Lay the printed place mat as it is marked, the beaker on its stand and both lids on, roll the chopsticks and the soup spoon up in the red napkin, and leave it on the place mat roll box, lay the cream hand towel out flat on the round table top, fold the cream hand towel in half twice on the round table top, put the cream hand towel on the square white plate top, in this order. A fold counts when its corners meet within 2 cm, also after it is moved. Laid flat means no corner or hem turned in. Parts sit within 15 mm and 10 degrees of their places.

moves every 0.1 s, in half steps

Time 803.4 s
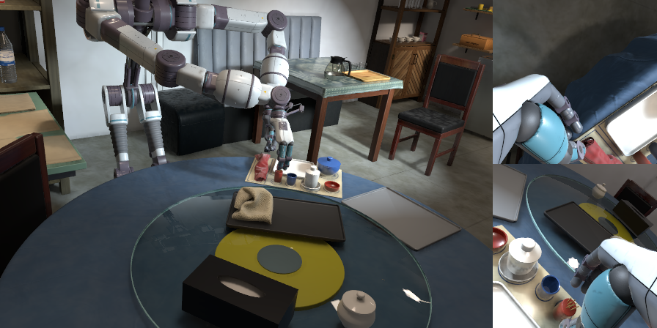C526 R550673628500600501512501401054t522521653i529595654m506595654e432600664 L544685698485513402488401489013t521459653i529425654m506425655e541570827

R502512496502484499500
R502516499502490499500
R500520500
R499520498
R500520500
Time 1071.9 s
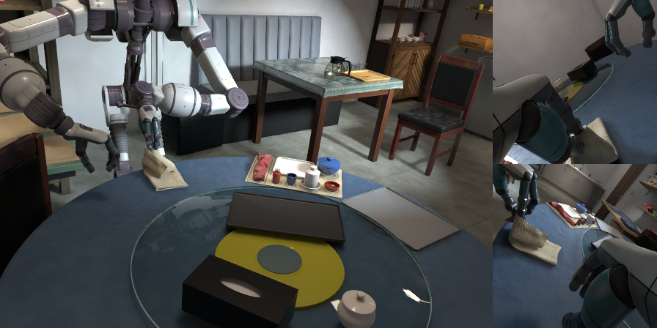C526 R393660562514599505594485530035t521530653i530586654m506586654e284584623 L422669630522589460458546578000t522454654i531435656m506439654e497650731

L488512522486500493500e499508513
L488514522486500493500
L490512521487500492500
L492514517488500493500
L492516517488500493500
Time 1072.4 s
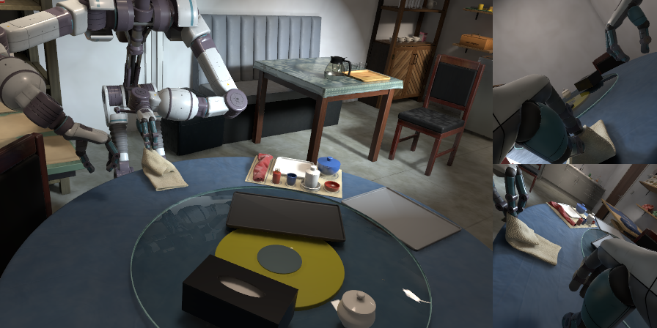C526 R393660562514599505594485530035t521530653i530586654m506586654e284584623 L420672635528582450461558572000t522454654i531435656m506439654e496652735

L493518514490500495500
L493518514490500495500
L492518513490500495500
L492518513491500494500e496506505
L493516512492500495500e497504502
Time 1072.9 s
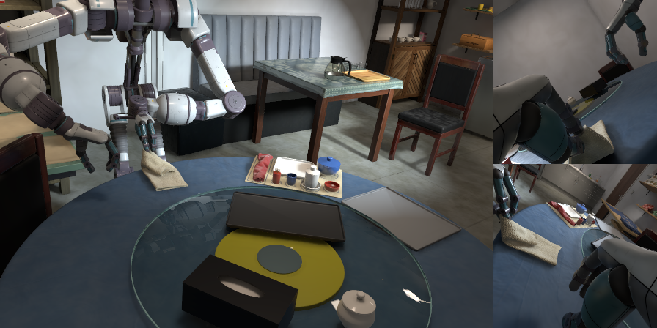C526 R393660562514599505594485530035t521530653i530586654m506586654e284584623 L418676638531576443464565567000t522454654i531435656m506438654e495655738

L495512510493500497500e497504502
L495510508496500498500e496504505
L498506504
L498504501499500498500
hold
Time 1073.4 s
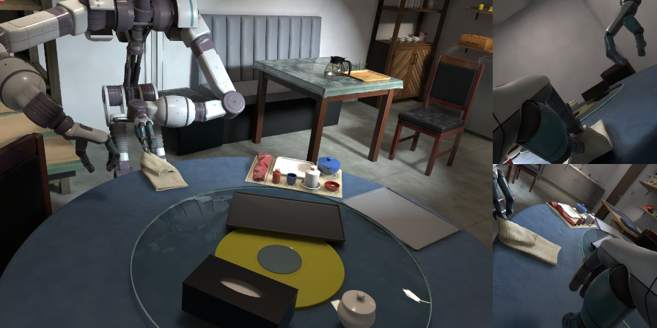C526 R393660562514599505594485530035t521530653i530586654m506586654e284584623 L417678640533573440466569564000t522454654i531435656m506438654e494656738

hold
hold
L501502502
L499504503
L498508504497500499500
L495512503
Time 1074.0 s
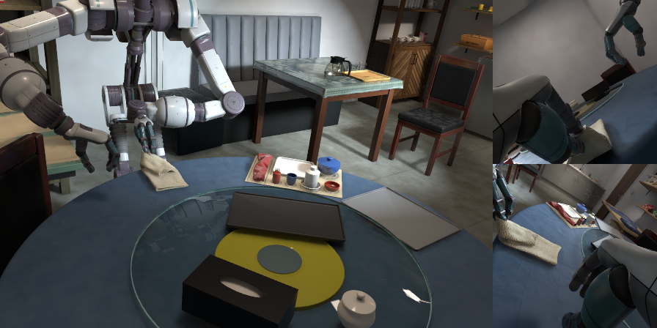C526 R393660562514599505594485530035t521530653i530586654m506586654e284584623 L417679640533572439466569564000t522454654i531435656m506438654e494656739

L493514504497500499500
L493512504497500499500
L493514504
L493516504499500498500
L493516504499500498500
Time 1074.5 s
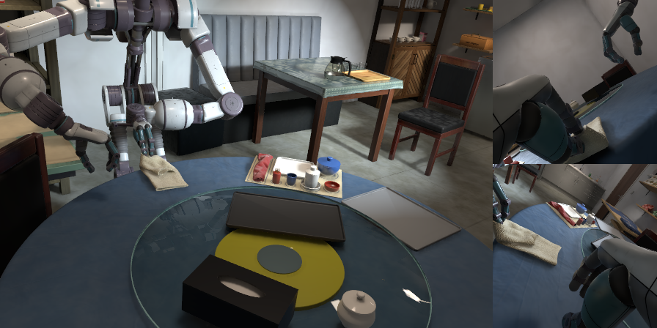C526 R393660562514599505594485530035t521530653i530586654m506586654e284584623 L415682641534571438466570562000t522454654i531435656m506438654e492658740

L493514504497500499500e494502499
L495514503497500499500e496502498
L497514502e496502498
L497514502
L496512501
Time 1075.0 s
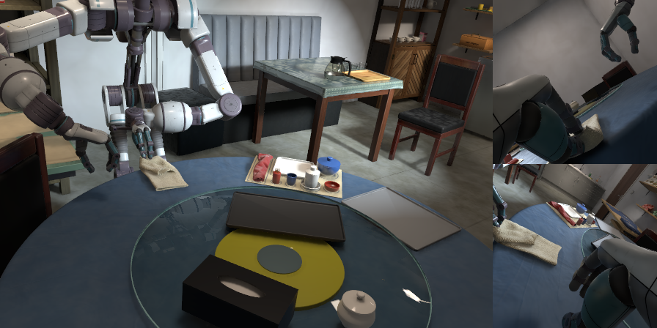C526 R393660562514599505594485530035t521530653i530586654m506586654e284584623 L414686642534570437467572561000t522454654i531435656m506438654e491659740

L496514501
L498512501
L498508501
L500506500
hold
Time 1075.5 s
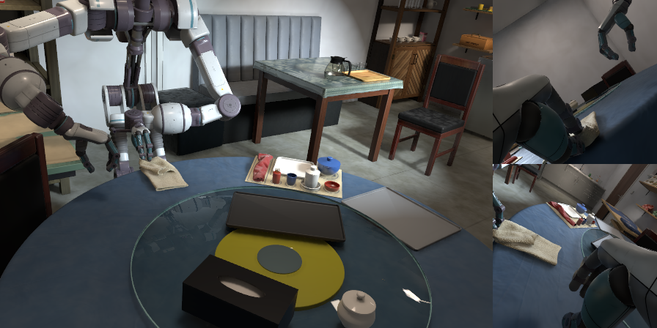C526 R393660562514599505594485530035t521530653i530586654m506586654e284584623 L413689642534570437467572561000t522454654i531435656m506438654e490660741

L500502500
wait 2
L498502501t501484495i498513495m501503498
L499504503t500488497i498508497m500500499
L499504506t500497499i499498499m500494500
L499504506t500496499i500496500m500496500
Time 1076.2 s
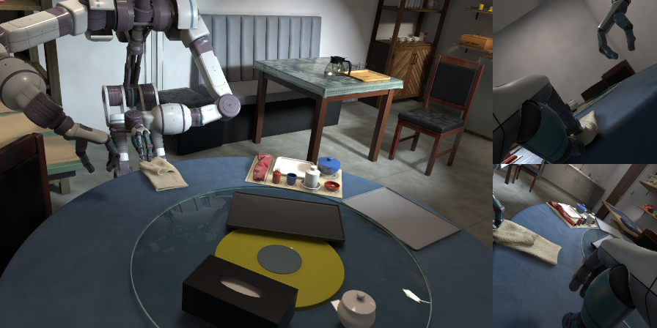C526 R393660562514599505594485530035t521530653i530586654m506586654e284584623 L413690643534570437467572561000t521455654i530435656m506436654e490660741

L498504504t501499499i500491500m500493500
L499506503t501496499i500495499m500498501
L498506504t501500499i500493496m500496500
L499506506i500499498m500499500
L499504506t500505500i500498500m500496500
